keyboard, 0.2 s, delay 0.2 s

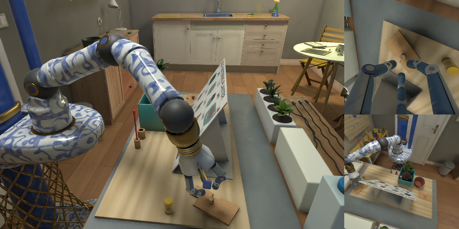R 87 489 487, 32 94 13, -91 27 32, 27, tips 0 -22 147, 18 11 147, -19 11 146. Base. Camera 583, -1 48 88, 100 2 0

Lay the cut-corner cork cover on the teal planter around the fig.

> d1 f2 s1 i1 e1
